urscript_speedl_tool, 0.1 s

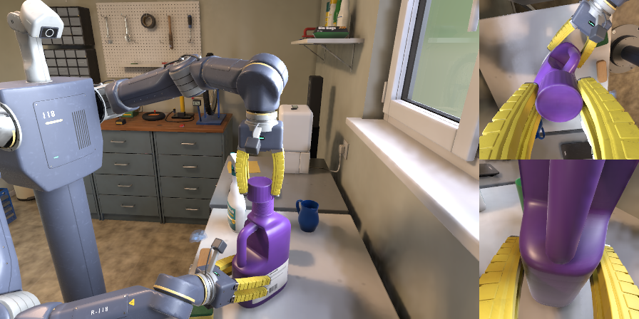R 27 548 613, 67 34 66, 70 0 -72, 84. L 45 302 606, 0 100 0, -99 0 13, 49. Camera 620, 0 36 93, 100 0 0

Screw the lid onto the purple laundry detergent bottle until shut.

speedl(in_tool([-0.003, -0.012, -0.009, 0.00, 0.00, 0.00]), a=5) # right
rq_move(82) # right
speedl(in_tool([-0.001, 0.004, 0.008, 0.00, 0.00, 0.00]), a=5) # left
rq_move(164) # left
